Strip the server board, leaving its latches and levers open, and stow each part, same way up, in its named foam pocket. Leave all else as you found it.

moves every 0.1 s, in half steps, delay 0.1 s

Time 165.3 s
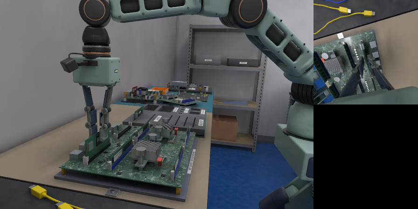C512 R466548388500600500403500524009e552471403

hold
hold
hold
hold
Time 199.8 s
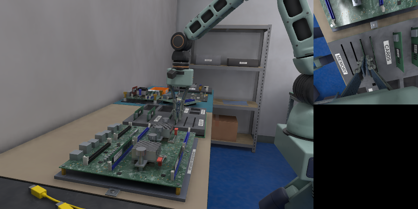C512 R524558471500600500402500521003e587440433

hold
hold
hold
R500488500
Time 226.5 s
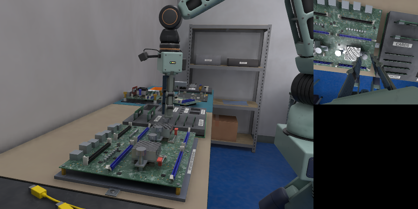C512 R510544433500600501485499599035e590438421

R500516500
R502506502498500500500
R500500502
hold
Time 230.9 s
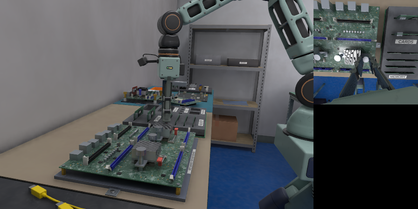C512 R510547433500600501493500600020e588441446

R500500498498502500511
hold
hold
hold
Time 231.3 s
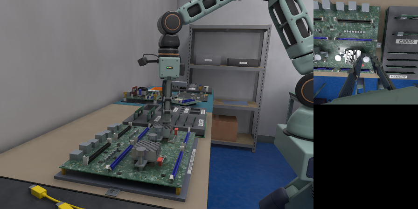C512 R510547433500600500494500600031e588441446

R500500500500518500500
R500500500500562500500
R500500500500600500500
R500500500500614500500
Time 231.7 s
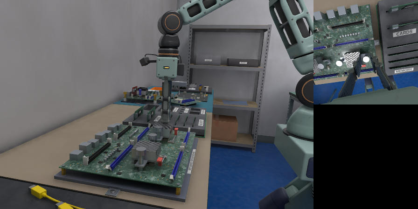C512 R510547433500600500525500597031e589441445

R500500500500616498500
R500500500500618498500
R500500500502616498500
R500500502502616500500
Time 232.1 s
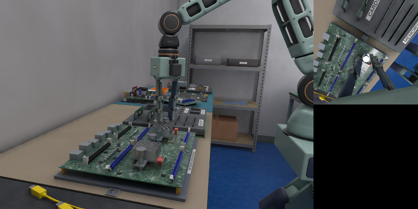C512 R510547433500600499590500543031e589440440

R500500500500616500500
R500500500500616500500
R500500500500616498500
R500500500500614498500
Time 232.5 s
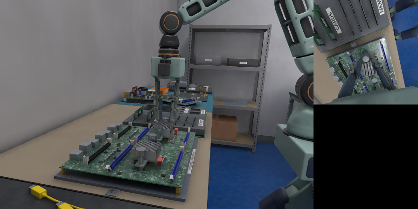C512 R510547433500600500591500458031e589439436

R500500500502616500500
R500500500502618500500
R500500500500616500500
R500500502500616500500
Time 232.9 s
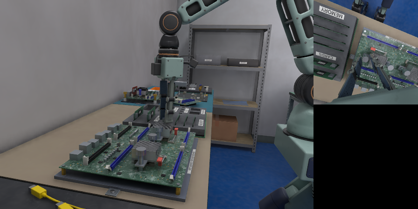C512 R510547433500600500515500401031e588439431

R500500500500616500500
R500500500500616500500
R500500500500616500500
R500500500500616500500
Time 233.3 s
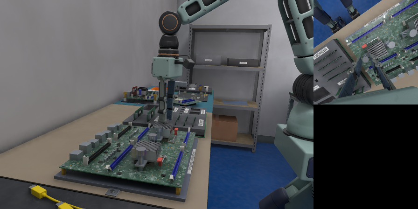C512 R510547433500600500434500425031e588439428

R500500500500618500500
R500500500500614500500
R500500500500614500500
R500500500500616500500
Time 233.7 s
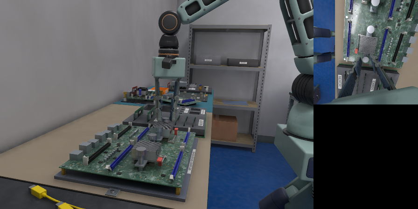C512 R510547433500600500400500504031e588439425

R500500500500616500500
R500500502500616500500
R500500500500616500500
R500500500500614500500e498500492
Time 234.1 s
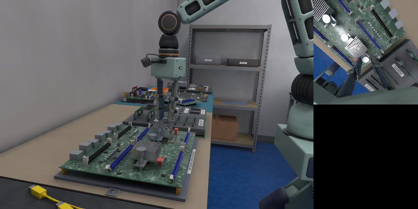C512 R510547433500600500431500573031e588439423

R500500500500602500482
R500500500500570500500
R500500498500520500500
R500500500500452498500
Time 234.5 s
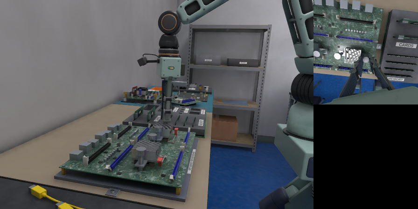C512 R510547433500600500487500599021e588439421

R500500500500400500500
R502500500500384500500
R500500500500380500500
R500500500500382500500
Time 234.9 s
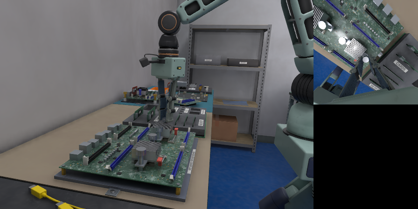C512 R510547433500600500418500558020e588439424

R500500500500380500500
R500500500500382500500
R500500500500382500500
R500500500500382500500
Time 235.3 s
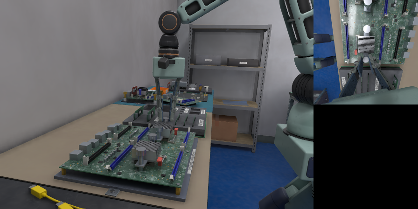C512 R510547433500600500401500483020e588439426

R500500500500382500500
R498500500500382500500
R498500500498382500500
R498500500498380500500
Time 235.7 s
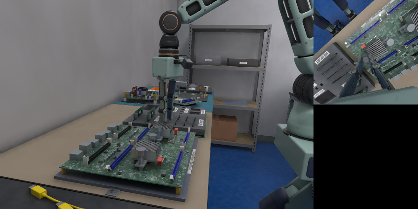C512 R510547433500600500451500413020e588439429

R498500500500380500500
R498500498500380500500
R498498498498380500500
R498498498498380500500
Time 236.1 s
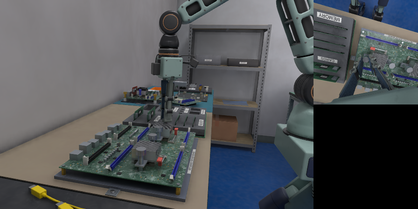C512 R510547433501600501548500412020e588439433

R498498498498382502500
R498496498498380500500
R498496496498380500500
R498496496498382500500
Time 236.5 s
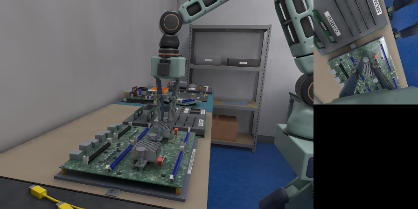C512 R510547433500600501596500473020e589439435

R500494496498384500500
R500494496498382500500
R500494496498382500500
R500492496498380500500
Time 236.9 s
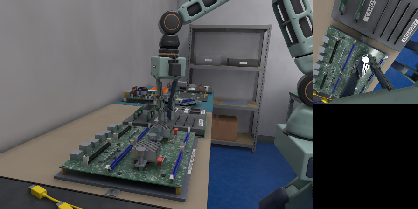C512 R510547433500600500582500558020e589440439

R500492496498382500500
R500492496498384500500
R500490496498400500500e503506528
R502490498498446500500e503504520
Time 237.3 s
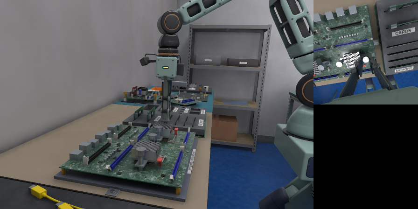C512 R510547433501600500508500600020e589441444

Re504500508
hold
R502490498500500500500
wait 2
R502494498500500500510
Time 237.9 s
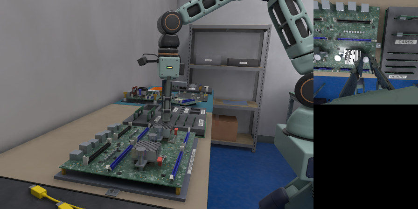C512 R510547433501600500493500600020e589441447

R502498498500508500500
R502500498500550500500
R500504500500594500500
R500502500500614500500
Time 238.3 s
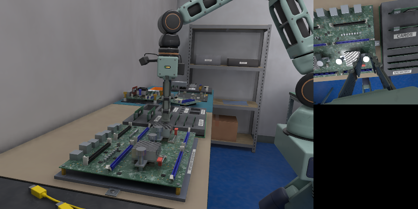C512 R510547433500600500518500598031e589441446

R500500500500616500500
R500500500500616498500
R500500502500616498500
R500500502500616500500
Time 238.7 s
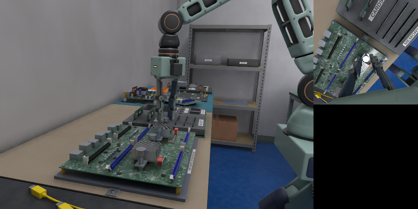C512 R510547433500600500587500549031e589440441

R500500500500616500500
R500500500500616498500
R500500500500616498500
R500500500502618500500
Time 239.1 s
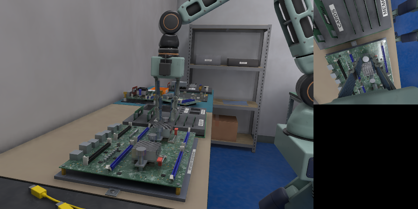C512 R510547433500600499593500464031e589439437

R500500500502618500500
R500500500500616500500
R500500500500614500500
R500500500500616500500
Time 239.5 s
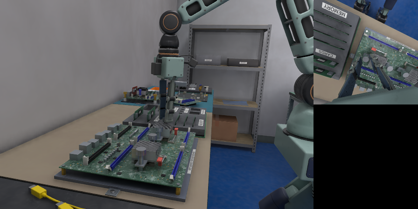C512 R510547433500600500521500402031e589439432

R500500500500616500500
R500500500500616500500
R500500500500616500500
R500500500500618500500
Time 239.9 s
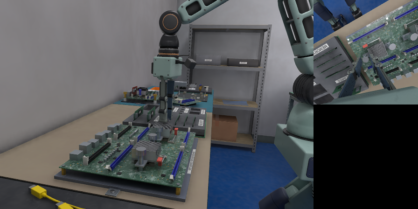C512 R510547433500600500447500415031e589439430

R500500500500616500500
R500500500500616500500
R500500500500616500500
R500500500500614500500
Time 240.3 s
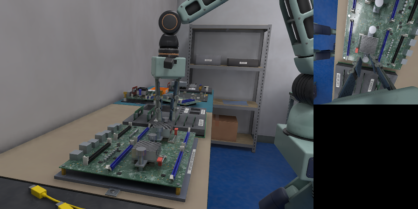C512 R510547433500600500400500497031e588439426

R500500500500616500500
R500500500500618500500
R500500500500618500500
R500500500500616500500
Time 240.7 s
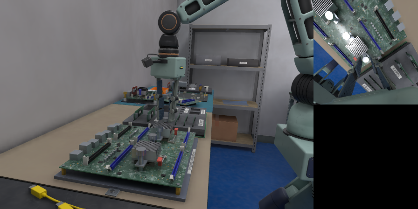C512 R510547433500600500427500568031e588439424

R500500500500608500483
R500500500500582500500e500500498
R500500500500540500500
R500500500500472500500
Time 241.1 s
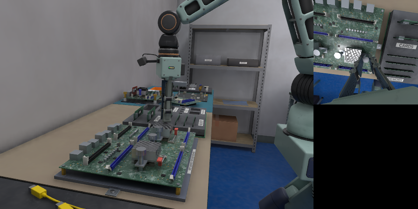C512 R510547433500600500486500599021e588439422

R500498500500412500500
R500498500500384500500
R500498500500380500500
R500498500500382500500
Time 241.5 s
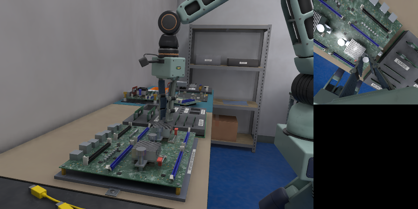C512 R510547433500600500429500571020e588439424

R500498500500384500500
R500498500500382500500
R500498500500382500500
R500498500500380500500
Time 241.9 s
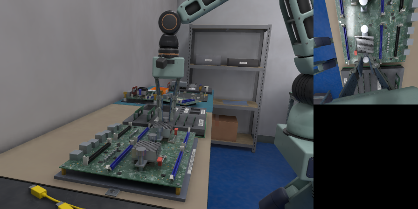C512 R510547433500600500401500490020e588439426

R500498500500382500500
R498498500500382500500
R498498500498382500500
R498498500498382500500
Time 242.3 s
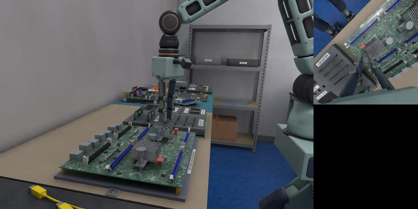C512 R510547433500600500456500410020e588439430

R498498500500382500500
R498498498500380502500
R498498498498382502500
R498498498498382500500
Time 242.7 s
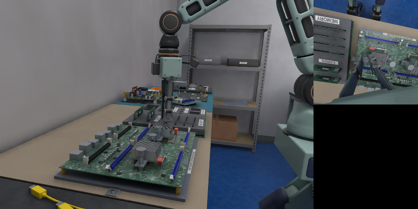C512 R510547433500600500543500410020e589439433

R498496498498384500500
R498496498498382500500
R498496498498380500500
R498494496498380500500
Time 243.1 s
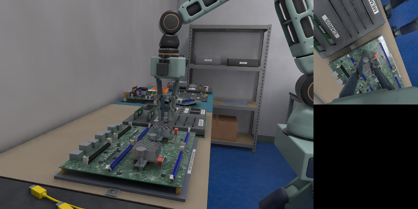C512 R510547433500600501594500465020e589439436

R500494496498380500500
R500494496498382500500
R500492496498382500500
R500492496498382500500
